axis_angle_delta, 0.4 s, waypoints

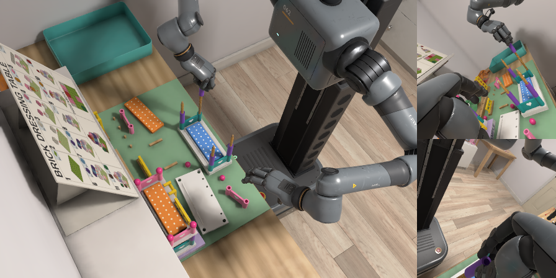R 382 -103 250, -1 -2 -100, -55 84 -1, 8, tips 17 34 124, 25 59 125, 6 58 125, -13 42 57. L 395 308 247, 13 -32 -94, -36 87 -35, 96, tips 17 13 122, 29 -106 123, 6 -107 125, -18 -107 121. Base. Camera 860 647 1415, -29 -41 -86, -87 49 6

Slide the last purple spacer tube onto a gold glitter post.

right position: 0.0 -0.2 -5.3; gripper: 0.0; thumb: 0.1 1.1 -0.3; index: 0.0 -0.6 -0.2; middle: 0.0 -0.6 -0.3; ring: 0.0 -0.1 0.1
left position: 0.0 0.0 0.0
